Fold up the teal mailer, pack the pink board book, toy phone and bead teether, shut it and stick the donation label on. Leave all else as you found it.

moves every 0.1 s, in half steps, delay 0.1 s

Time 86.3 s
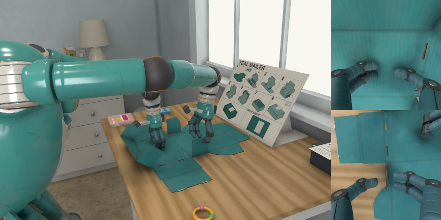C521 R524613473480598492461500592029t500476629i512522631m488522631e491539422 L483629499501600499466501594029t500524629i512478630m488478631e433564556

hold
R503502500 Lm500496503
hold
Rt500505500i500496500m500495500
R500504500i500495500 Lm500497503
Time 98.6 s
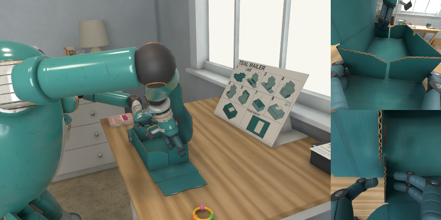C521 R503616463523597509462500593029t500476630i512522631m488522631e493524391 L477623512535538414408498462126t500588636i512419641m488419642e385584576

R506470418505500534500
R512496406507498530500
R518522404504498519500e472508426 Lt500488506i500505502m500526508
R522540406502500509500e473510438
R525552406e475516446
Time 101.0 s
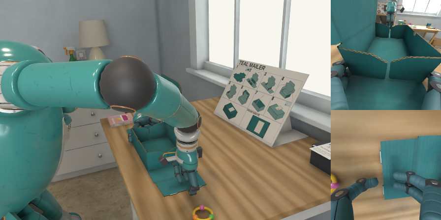C521 R507628425495599513467486593029t500476630i512522631m488522631e483528362 L477623512535537414408498462126t500589636i512419641m488420642e385584576

R493506518
R491504524
R493504520
hold
hold
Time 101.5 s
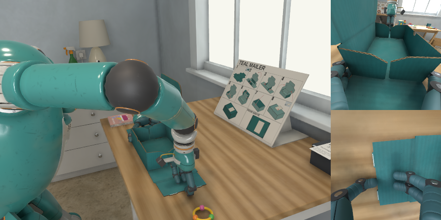C521 R505629428495599512467487593030t500475629i512522631m488522631e484529364 L477623512535538414408498462126t500589636i512419641m488420642e385584576

hold
R497504510t500503502
R494504512
hold
Rt500505501 Li500503501m500527508
hold
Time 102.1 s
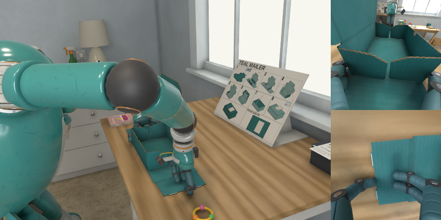C521 R505629429496599512467487594032t500473630i512522631m488522631e485529364 L477623512535538414408498462126t500589636i512419641m488420642e385584576

Rt500506500
Rt500507500
R498502507
R498496507
R498488507507500502500t500507499
R497480510510500503500t500507498
R497474512511500504500t500508497
R496472515511498504500t500508496
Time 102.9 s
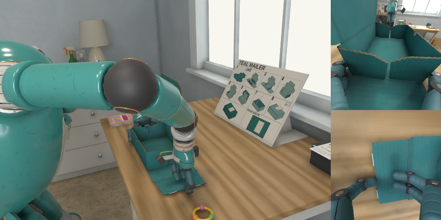C521 R505627429495599515467484593031t500475632i512522631m488522631e484528363 L477623512535538414408498462126t500589635i512419641m488420642e385584577

R495482514t500508495
R497492512
R497498510503500500500t500508495 Lt500486507i500501500m500527508
hold
Rt500508496
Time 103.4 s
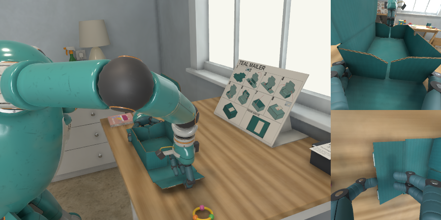C521 R505623430493598518467480592030t500475630i512522631m488522631e482527361 L477623513535538414408498462126t500589635i512419641m488420642e385584577

R497494512504500502500
R494482519510500503500
R492472526515498504500e494488492
R490470530519498506500
R488474534518500507500
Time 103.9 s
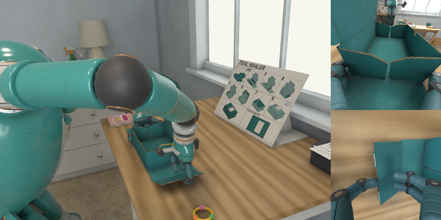C521 R504621431492597522468476592029t500477628i512522631m488522631e481526359 L477623513535538414408498462126t500589635i512419640m488420642e385584577

R488480534518500507500
R495488516t500503502
R507500480501498502500
R515512454494500499500t500498505
R519526448493500498500t500495503
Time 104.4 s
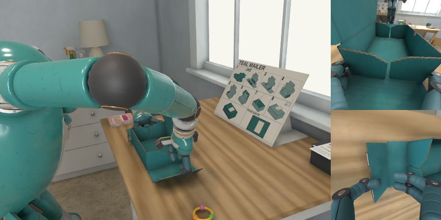C521 R503614435488593534469464588022t500483626i512522631m488522631e479525356 L477623513535538414408498462126t500589635i512419640m488420642e385584577

R514538462492500496500t500494502
R508548477490500497500
R504542489493500498500e512510516
R500524497496500498500e508504511
hold
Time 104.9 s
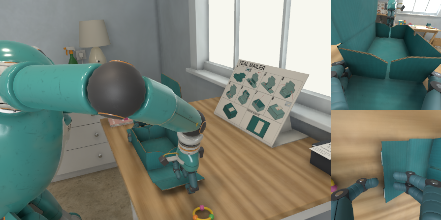C521 R506625425490596526468472590028t500477630i512522631m488522631e479528356 L477623512535538414408498462126t500589635i512419640m488421642e385584577

hold
hold
hold
R494508515496500498500t500497500i500502500m500503500
R485516534492500496500t500491500i500509500m500509500
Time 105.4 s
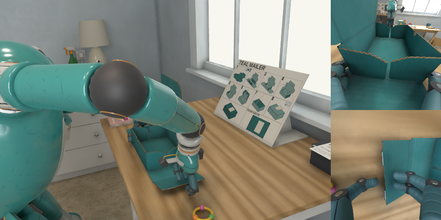C521 R506625425491596526468473591029t500477630i512522631m488522631e480528356 L477623512535538414408498462126t500589635i512419640m488421642e385585577

R482510549
R482496553501502502500
R483478550511502504500
R484462542520500507500t500499501
R488446534527498510500t500500501
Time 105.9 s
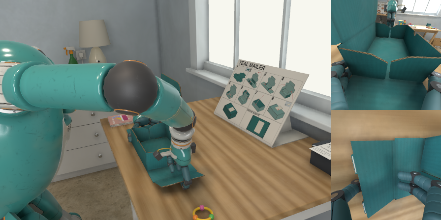C521 R502625437491596526468473591046t500467630i512531631m488531631e484529363 L477623512535537414408498462126t500589635i512419640m488421642e385585577

R488438531530500510500t500501500e481486472
R488436537530500510500t500502499e484488479
R487438542530500510500e488494484
R485444546531500512500t500502499
R481452552531498512500t500502499
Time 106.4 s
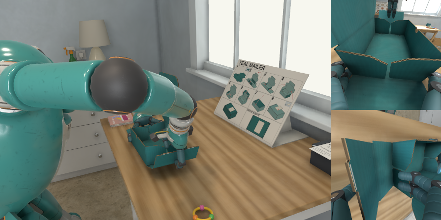C521 R498609447483585549472448580048t500466630i512531631m488531631e480526357 L477623512535537414408498462126t500589635i512419640m488421642e385584576

R480460560530498510500t500502499
R477470570527500510500t500502499
R475482576527500510500
R476490568526500508500t500502500e516534521
R496492508519500506500e494520489
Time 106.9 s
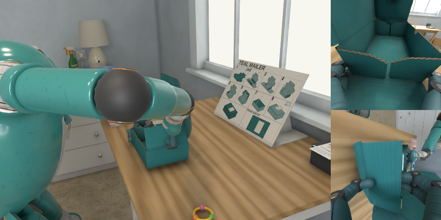C521 R492598464475567570477426563046t500468629i512531631m488531631e481532358 L477623512535537414408498462126t500589635i512419640m488421642e385584576

R519490446511500504500e470506457
R531494412507500502500e459500446
R532502409507500502500e460500450
R529516411t500499501e466502458
R530522413504500502500
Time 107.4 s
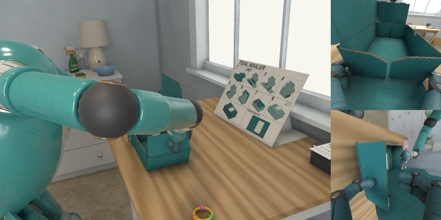C521 R496597453473558577481419555045t500469629i512531631m488531631e475534349 L477623512535537414408498462126t500589635i512419640m488421642e385584576

R530526413e474516472 Lt500485508i500500501
R529526418503500500500t500499500e474524475
R517520450e484520485
R505508484
hold
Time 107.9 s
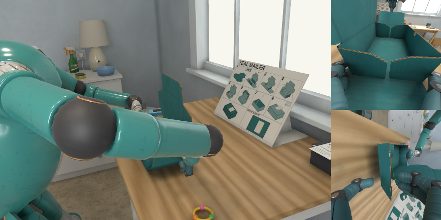C521 R503602432473556578481417553046t500468630i512531631m488531631e468538342 L477623512535538414408498462126t500589636i512418640m488420642e385584576

hold
R497518482
R495538466e487522490
R494552472e490538493
R492558493501500502500e496548501
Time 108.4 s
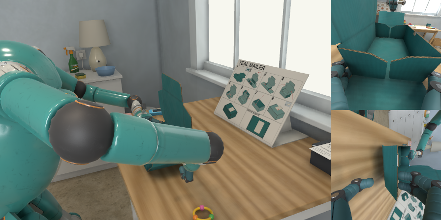C521 R503606429473556578481417553046t500468630i512531631m488531631e467540341 L477623512535537414408498462126t500589636i512418641m488420642e385585576

R485540534505500504500e502554509
R478516567510500503500e501552512
R471498582514500505500e505554516
R472490583516500505500e504552519
R473486578516500505500
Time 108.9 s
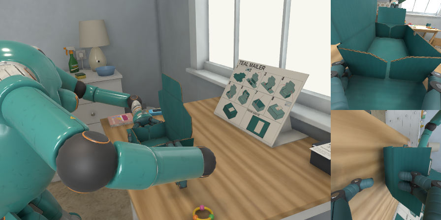C521 R498614439471550582484413547046t500468630i512531631m488531631e467554343 L477623512535537414408498462126t500589636i512418640m488420642e385585576

R477484570512500503500
R480486560500500500500
R481488552488500497500
R487490542476500491500
R490496533469500488500e540442527
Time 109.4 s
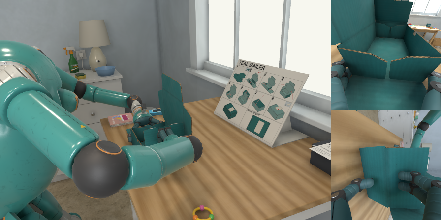C521 R491610457470546584485411543046t500468630i512531631m488531631e470559349 L477623512535537414408498462126t500589636i512418640m488420642e385585576

R492500523466500488500m500501500
R495504514464500489500
R499508508466502488500
R499508506469500488500
R501506504480500493500
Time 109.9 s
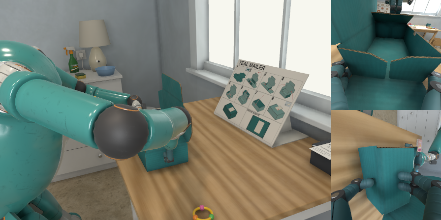C521 R490610462475569568477428565046t500468630i512531630m488531630e479545356 L477623512535537414407498462126t500589636i512417640m488420642e385585576

hold
R500504500
Ri500501501 Li500501500m500528508
R500504500497500500500t500503500i500497501m500496500
R500508503485500496500t500504500i500496501m500495500
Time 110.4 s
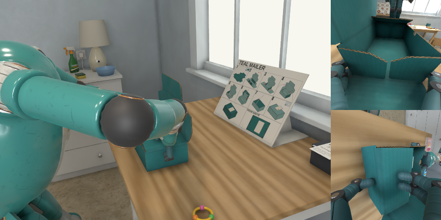C521 R490611462479577560474437573046t500468630i512531630m488531630e481543359 L477623512535537414408498462126t500589636i512418640m488420642e385585576

R498514504471500492500t500506500i500495500
R498518504465500486500t500505500i500495500m500495500
R498520504464500485500t500499500i500498500m500498500
R498524504464500482500t500502499i500497499m500498499e528484557
R500526503467502480500
